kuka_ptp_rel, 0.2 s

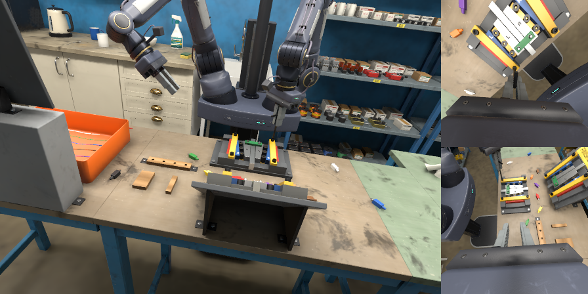R joints -9 23 -41 93 36 85 50, 432 -251 214, 0 71 -70, 100 1 0, 24. L joints -59 31 -44 115 1 51 148, 368 99 127, -3 3 -100, -77 -64 0, 6. Torso joints 580. Base. Camera 1174 -26 487, -85 -6 -52, -14 99 10

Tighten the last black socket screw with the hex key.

R: PTP_REL {A1 -0.03, A2 -0.05, A3 -0.01, A4 -0.02, A5 -0.02, A6 0.04, A7 0.05}
L: PTP_REL {A1 -2.52, A2 1.42, A3 -3.86, A4 0.04, A5 3.51, A6 0.12, A7 9.70}
L: GRIP(0.4)
